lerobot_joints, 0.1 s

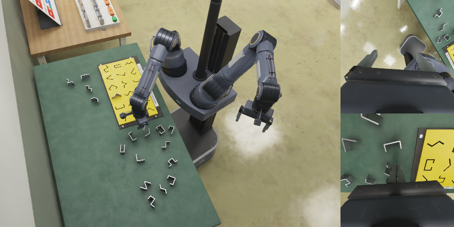R joints -54 62 -31 82 14 53 36, 459 85 88, 0 1 -100, -17 -99 -1, 2. L joints 12 -23 -26 89 -26 98 -16, 151 501 387, 0 0 -100, 47 -88 0, 110. Torso joints 578. Base. Camera 871 778 1457, -36 -41 -84, -80 60 6
{"right_j1.pos": -54.3, "right_j2.pos": 61.7, "right_j3.pos": -30.8, "right_j4.pos": 82.2, "right_j5.pos": 13.6, "right_j6.pos": 52.7, "right_j7.pos": 35.9, "right_grip.pos": 2, "left_j1.pos": 12.1, "left_j2.pos": -23.3, "left_j3.pos": -26.3, "left_j4.pos": 88.9, "left_j5.pos": -26.2, "left_j6.pos": 98.0, "left_j7.pos": -16.4, "left_grip.pos": 100, "t1.pos": 578.1, "forward.pos": 0.0, "left.pos": 0.0, "turn_left.pos": 0.0}

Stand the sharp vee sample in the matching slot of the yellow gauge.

{"right_j1.pos": -51.9, "right_j2.pos": 57.9, "right_j3.pos": -29.5, "right_j4.pos": 87.5, "right_j5.pos": 10.1, "right_j6.pos": 50.0, "right_j7.pos": 24.1, "right_grip.pos": 0, "left_j1.pos": 12.1, "left_j2.pos": -23.3, "left_j3.pos": -26.3, "left_j4.pos": 88.9, "left_j5.pos": -26.2, "left_j6.pos": 97.9, "left_j7.pos": -16.4, "left_grip.pos": 100, "t1.pos": 578.5, "forward.pos": 0.2, "left.pos": 0.0, "turn_left.pos": 0.0}
